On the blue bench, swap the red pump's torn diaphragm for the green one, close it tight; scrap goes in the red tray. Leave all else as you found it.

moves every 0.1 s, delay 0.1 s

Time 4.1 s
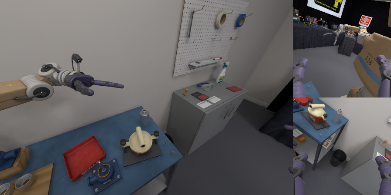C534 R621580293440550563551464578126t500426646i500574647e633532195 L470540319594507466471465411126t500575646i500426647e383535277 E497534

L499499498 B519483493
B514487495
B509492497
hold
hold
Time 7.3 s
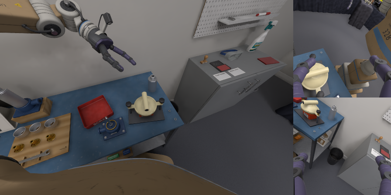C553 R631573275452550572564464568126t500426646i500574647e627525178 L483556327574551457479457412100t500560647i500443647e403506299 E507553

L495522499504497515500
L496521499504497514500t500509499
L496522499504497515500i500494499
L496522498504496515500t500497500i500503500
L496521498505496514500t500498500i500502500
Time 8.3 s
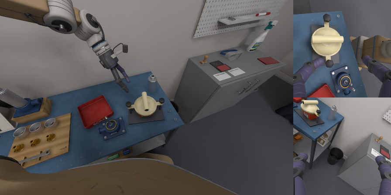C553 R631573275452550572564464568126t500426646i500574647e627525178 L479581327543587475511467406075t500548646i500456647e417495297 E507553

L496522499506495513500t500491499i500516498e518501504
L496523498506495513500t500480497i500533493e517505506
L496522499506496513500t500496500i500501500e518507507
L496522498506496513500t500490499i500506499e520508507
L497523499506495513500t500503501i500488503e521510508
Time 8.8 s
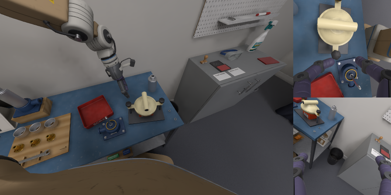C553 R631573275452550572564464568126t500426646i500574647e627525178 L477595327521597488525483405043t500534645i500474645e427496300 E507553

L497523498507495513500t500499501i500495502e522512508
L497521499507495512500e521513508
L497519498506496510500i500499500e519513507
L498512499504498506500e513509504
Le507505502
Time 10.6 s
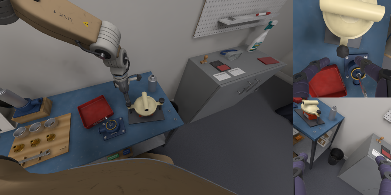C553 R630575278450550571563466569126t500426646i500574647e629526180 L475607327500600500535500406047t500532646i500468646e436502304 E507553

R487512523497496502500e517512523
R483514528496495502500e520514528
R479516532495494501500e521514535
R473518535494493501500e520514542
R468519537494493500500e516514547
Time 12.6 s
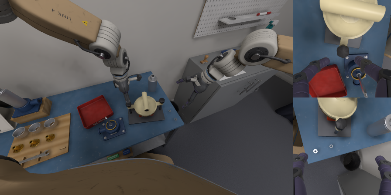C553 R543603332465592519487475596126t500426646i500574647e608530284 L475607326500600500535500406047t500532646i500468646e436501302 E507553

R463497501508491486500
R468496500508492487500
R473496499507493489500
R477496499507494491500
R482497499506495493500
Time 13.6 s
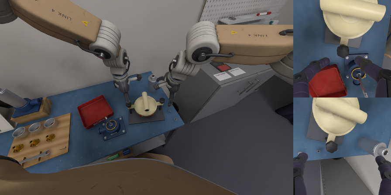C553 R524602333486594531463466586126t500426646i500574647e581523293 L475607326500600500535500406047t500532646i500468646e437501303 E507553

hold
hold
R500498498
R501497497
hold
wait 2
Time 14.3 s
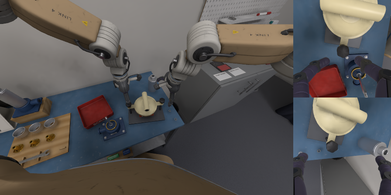C553 R524601333486594531463466586126t500426646i500574647e582523293 L475607326500600500535500406047t500532646i500468646e437501303 E507553

R500499499499500499500t500504501i500495502 L497495501505500499500e492500501
R500500499498500498500t500514504i500479505 L494491503510499497500e480499501
R499500499497500498500t500504500i500496500 L491489504513499495500e472499500
R499501499497500499500t500501498i500501497 L490489504515500494500e470500498
R500501499497500499500i500505497 L491488505516501494500e471499497
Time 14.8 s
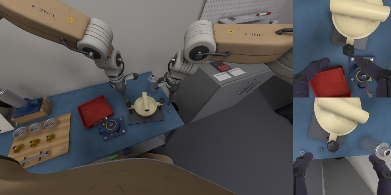C553 R524602333488595528462470588116t500433647i500565648e579523293 L472604329507598517536513408047t500532646i500468646e426501302 E507553

R501501499497500499500t500502499i500500498 L491487505516500494500e473499496
R501500499497500499500t500505500i500497500e492497500 L493489504513500495500e479501497
R500501499497500499500t500506500i500496500e491495500 L495492502510500496500e482505499
R500500499497500499500i500496500 L497495501506500498500e490505501
R501500499497500498500i500496500 L499497500
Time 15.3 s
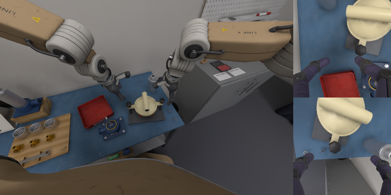C553 R524603333490597523462475589108t500438646i500563647e577522293 L469599332515592536537528412047t500532646i500468646e417501301 E507553

R501500499497500498500t500501500i500496500
R501501499497500499500t500507500i500496500 L501499498500500500500
R501501499497500499500t500503500i500496500 L501499498
R500501498497500499500t500496500i500496500
R500500499497500499500t500494500i500496500
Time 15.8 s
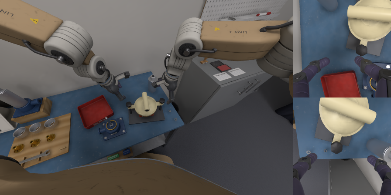C553 R524605333493598517461482590098t500442646i500556647e572522293 L469599332515592537538529412047t500532646i500468646e416502301 E507553

R500500499497500499500i500496500
R501500499497500498500i500496500
R501500499497500498500i500490500e488498499
R501500499497500499500t500515501i500485500e489497499
R500501499497500499500t500508500i500497500e489498499
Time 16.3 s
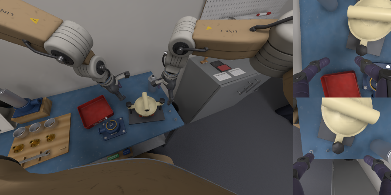C553 R524605333495599511461488591093t500438646i500548647e569522293 L469599332515592537538529412047t500532646i500468646e416501301 E507553

R500501499497500499500t500512499i500496500
R501501499497500499500t500507499i500495500
R501500498497500499500t500508500i500495500
R501501498497500498500t500508500i500495500
R501501499497500498500t500509500i500495500
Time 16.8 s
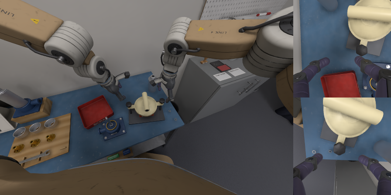C553 R524606333497600506460494592067t500455646i500539647e564522293 L469599332515592537538529412047t500532646i500468646e416502301 E507553

R501501499497500499500t500511500i500495500
R501501498497500499500t500505500i500495500
R501500498497500499500i500498500
Rt500508498i500486497
Rt500501500i500498500
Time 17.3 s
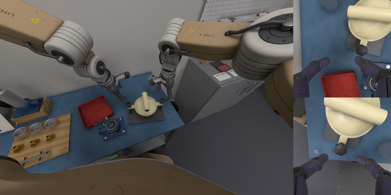C553 R524607333500600500460500592051t500466646i500533647e558523292 L469599332515592537538529412047t500532646i500468646e416502301 E507553

Rt500500501
Rt500498501i500505501
R501499498
hold
L501498499
R502499498 L502498499
hold
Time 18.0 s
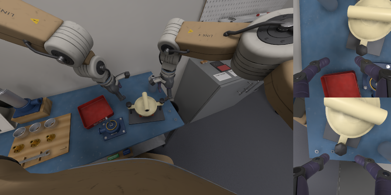C553 R524607333500600500460500592048t500468646i500532647e557523292 L469599332515592537538529412047t500532646i500468646e416502301 E507553

hold
hold
R501509496 L504503496494499502500
R502518495t500501500i500499500 L508508493488498504500
R503521497t500506499i500492499 L512511491484498506500
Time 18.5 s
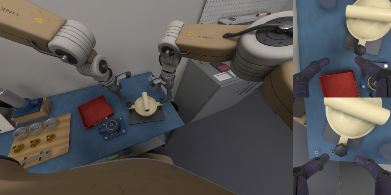C553 R524610333500600500460500592048t500468646i500532647e558524292 L470601331513594532538525411047t500532646i500468646e418502301 E507553

R502520498t500504500i500496500 L513512490482498507500
R501517498t500511497i500485496 L511512491482497507500
R501515497t500499500i500501500 L510512492483497506500t500498500i500501500
R501509498t500497501 L508515494489499504500t500499500
Ri500506502 L505518495495500502500
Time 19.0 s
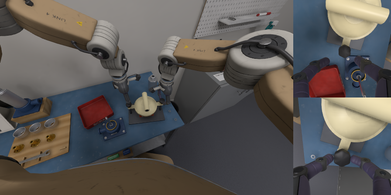C553 R525620332500600500460500592034t500474645i500525645e558531293 L475608326501600502540501409046t500531646i500469646e431507305 E507553

Ri500503501 L502519497t500494499i500508499
Ri500501500 L500519498t500498500i500503500
L500519498t500491498i500511498
L500516499t500501500i500499500
L500509499
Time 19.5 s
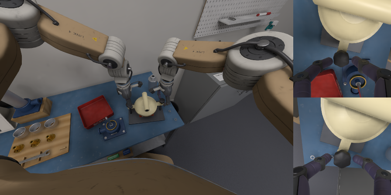C553 R525620333500600500460500592041t500471646i500528646e558532293 L476618326500600500540500408032t500525645i500476645e435514308 E507553

Li500496501
hold
Rt500506500i500494500 L501499499t500496500i500504500
Ri500490500 Li500504500
Rt500506500i500495500 Lt500496500i500504500
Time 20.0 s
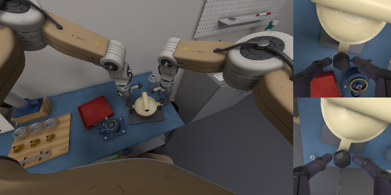C553 R525620333500600500460500592035t500474646i500526646e558532293 L476620326500600500540500408035t500526646i500474646e435516309 E507553

Rt500505500i500499500 Lt500496500i500504500
Rt500516494i500479492 Lt500496500i500499500
Rt500529485i500459477 Lt500500501i500501500
Rt500536479i500450466 Lt500486495i500524492
Rt500534481i500452468 Lt500471485i500544476
Rt500535480i500451467 Lt500462476i500553461
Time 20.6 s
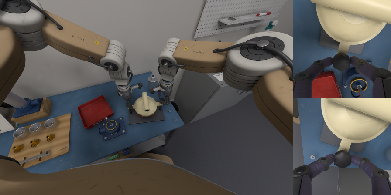C553 R525621332500600500460500592026t500479645i500522646e558532293 L476620326500600500540500408027t500521646i500477646e435517309 E507553

Lt500464478i500551464
Lt500464479i500551465
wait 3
L500497499
hold
hold
R501498498500478500500e496493498 L499497499500478500500
R501498498500456500500 L499496499500456500500
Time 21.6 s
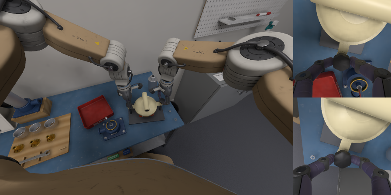C553 R525620332500600500452500588026t500480645i500522646e557531293 L476620326500600500549500413025t500520645i500478646e435517309 E507553

R500497498501444500500 L499497499500445500500
R500497498501444500500 L499497499500445500500
R501497498500445500500e497501500 L499497498500445500500
R500498498500445500500 L499497498500444500500
R500498498500446500500e497503500 L499497498500445500500
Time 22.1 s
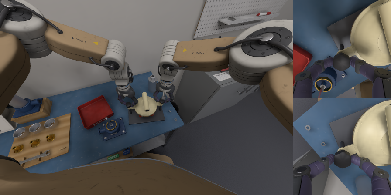C554 R525621332500600500402500518026t500480645i500522646e557528292 L476621326500600500598500482025t500520645i500478646e432522310 E507553

R500497498500445500500e497503499 L500497497500444500500e498509502
R500497497500445500500e498503500 L500497497500445500500
R501498497500444500500e497503500 L500497497500445500500
R501498497500445500500 L500496497500446500500
R501498497500446500500e497502500 L500497497500446500500e500504501
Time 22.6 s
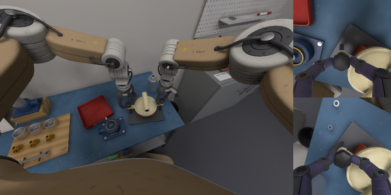C554 R525620332500600499431500427026t500480645i500522646e557527292 L476620326500600500569500573025t500520645i500478646e430526310 E507553

R501497497501446500500 L501497497500446500500e502500500
R501498497500445500500e499503500 L501497497500444500500e503499501
R501498497500445500500e498505500 L501497497500444500500e501501501
R501498497500445500500 L501497497500445499500e500502500
R502498497500444500500e498502500 L502497497500445500500e502498500
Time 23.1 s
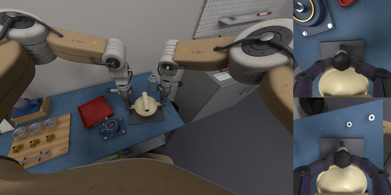C554 R524620332500600500531500405026t500480645i500522646e557526292 L476620326500600500468500595025t500520645i500478646e430527311 E507553

R502497497500445500500e497503499 L502496497500446500500
R502498497500445500500e499504500 L502496497500445500500e503499500
R502498497500445500500 L502497498500445500500e502500500
R502497498500445501500e497502499 L502497498500444500500e501501500
R502497498500446500500e499505501 L502496498500446500500e502500500
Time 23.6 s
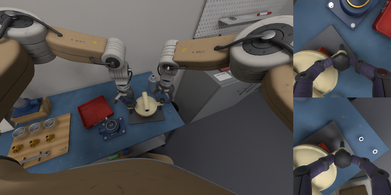C554 R525620332500600500597500474026t500480645i500522646e557526292 L476620325500600500404500526025t500520645i500478646e430527311 E507553

R502498498500446500500e499505501 L502497498501446500500e500501501
R502498498500445500500e498502500 L502497499501445500500e503498500
R502498498500445500500 L502497499500445500500
R502497498500449500500 L502496499500446500500e502500500
R502497499500468500500 L501497499500446500500e501500500
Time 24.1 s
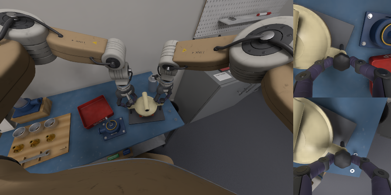C553 R525620332500600500582500557026t500480645i500522646e557526292 L476620325500600500418500443025t500520645i500478646e430527311 E507553

R502498499500487501500t500527487i500459478 L501497499500448500500t500472486i500541477
Rt500510497i500484495 L501496500500467500500t500490497i500516495
R502498499500500500500t500499500i500501500 L501497500500487500500t500501500i500499500
R501498498t500497500i500503500 Lt500503500i500497500
R501498498t500497499i500505500 Lt500503499i500495500
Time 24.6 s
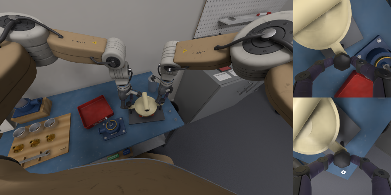C553 R525620332500600500569500573031t500476646i500524646e556524292 L476620326500600500464500407031t500524646i500476646e430528311 E507553

hold
Ri500502500 L500498498i500498500
Rt500498500i500501500
R501499498500504500500t500498501 L500498498500504500500t500501501
R500499498500522500500t500498501i500501500 L501499499500522500500t500502501
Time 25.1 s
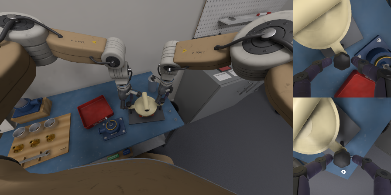C553 R525620332500600500570500571037t500473645i500527646e556524292 L476619326500600500462500407036t500526645i500473646e429528311 E507553

R500499498500543500500 L501499499500543500500t500502501i500499500
R501499498500554500500t500499500 L500499499500554500500t500502500e505491499
R502499498500557500500 L500498498501557500500
R501499498500555500500 L500498498501555500500t500501500
R501499498500556499500 L501498498500556500500e507490498
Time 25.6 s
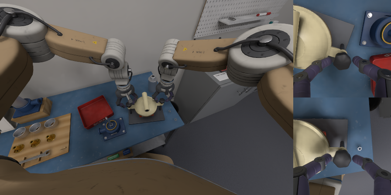C553 R525620332500600500600500491040t500472646i500528646e557530293 L476620326500600500404500470039t500528646i500472646e431524311 E507553

R501498498500557499500 L501498499500557501500
R501498498500555500500e499507500 L500498499500556500500
R501499498500556500500e498502500 L500498499500556500500
R501499498500557499500 L500499499500557500500
R500498498500556499500e495502500 L501498498500556500500
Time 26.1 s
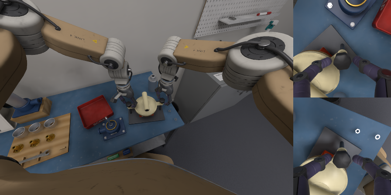C553 R525619333500600500546500411040t500471646i500528646e557532293 L476619326500600500424500565040t500528646i500472646e433518309 E507553

R501499497500557500500e499500500 L500499498500557500500
R501498498500555500500e499499500 L500498499500556500500e504498501
R501498498500556500500e497500500 L501497500501556500500e500502502
R501500497500556500500 L500500498500555500500
R501499498500556500500e498502500 L500499498500555500500e501502500
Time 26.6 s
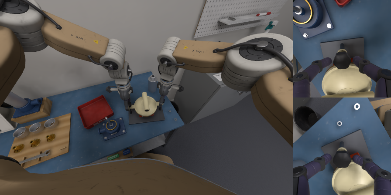C553 R524620332500600500449500414040t500471646i500528646e558533293 L476620326500600500515500599040t500528646i500472646e434517309 E507553

R502498498500556500500 L501498499500557500500
R501498498500555500500e496500499 L501499499500556500500e501503500
R501499498500556500500e496500499 L501499499501556500500e500502500
R500499498500556500500e496499499 L500499499501556500500e501502500
R501499498500557500500 L500498498500557500500e502501500
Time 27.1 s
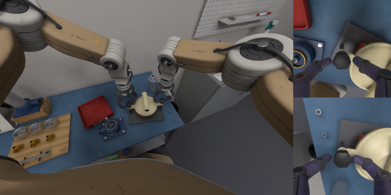C553 R525620333500600500401500487040t500471646i500528646e557532293 L476620326500600500587500549040t500528646i500472646e434517309 E507553

R501498498500556500500e497502500 L500498498500556500500e501501500
R502499498500556500500e497500499 L500498499500555500500e501502500
R501498498500557500500e498499500 L500499499500557500500
R501499498500557500500e498501500 L501499499500557500500e501502501
R501499498500552500500 L501498499500552500500
